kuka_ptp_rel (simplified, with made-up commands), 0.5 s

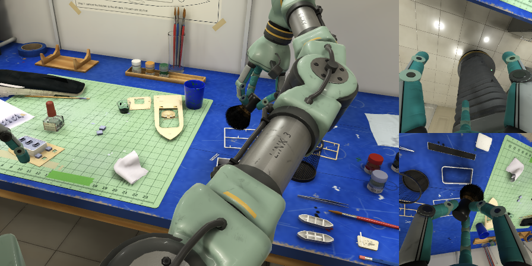R joints 108 67 -90 42 -130 129 83, 467 -647 192, 15 18 -97, 87 45 22, 26, tips 0 -24 147, 14 8 145, -20 12 147. L joints 114 2 -96 85 -99 106 -42, 447 -75 208, 0 0 -100, 0 -100 0, 142, tips 0 82 147, 71 -41 147, -71 -41 147. Torso joints 233. Camera -118 -158 584, 72 -43 -55, -50 -87 4

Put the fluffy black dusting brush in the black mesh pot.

R: PTP_REL {A1 7.34, A2 10.31, A3 -6.16, A4 14.00, A5 -15.81, A6 -5.50, A7 -9.47}
R: GRIP(11.4)
L: PTP_REL {A1 -0.03, A2 0.06, A3 -0.03, A4 -0.03, A5 0.00, A6 -0.01, A7 -0.08}
